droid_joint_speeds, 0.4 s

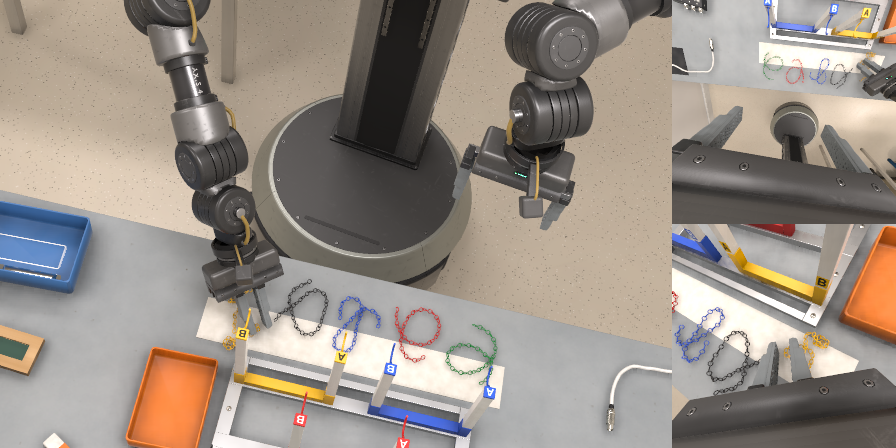R joints 82 7 -123 58 -19 3 103, 713 -21 26, 41 46 -79, 74 -67 -1, 16. L joints 131 21 -128 83 -74 40 145, 579 257 368, 0 0 -100, 0 -100 0, 110. Torso joints 758. Camera 1298 159 1422, -50 -8 -86, -33 94 11

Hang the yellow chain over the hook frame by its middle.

[-0.05, -0.03, 0.00, -0.08, 0.01, 0.03, -0.03, 0.85, -0.01, -0.01, -0.01, -0.02, 0.00, 0.01, -0.01, 0.00, 0.000]
